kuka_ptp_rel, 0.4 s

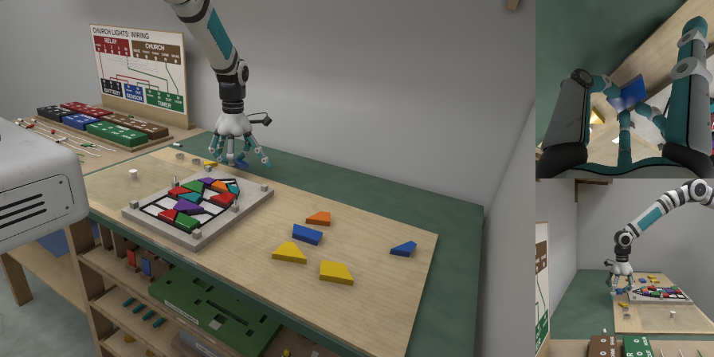R joints -14 64 66 -3 50 -160, 711 150 49, 0 -4 -100, -100 8 0, 31, tips 0 -24 133, 104 -34 137, 13 19 133, -14 19 133, -97 -32 141. Torso joints 812. Base. Camera 20 -423 438, 75 49 -44, 57 -82 5

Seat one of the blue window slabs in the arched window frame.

PTP_REL {A1 -2.16, A2 -14.95, A3 25.94, A4 -0.90, A5 -11.07, A6 0.87}
GRIP(16.5)
SET_index({index_x -1.1, index_y 0.0, index_z 0.7})
SET_ring({ring_x -1.0, ring_y -1.0, ring_z -0.3})
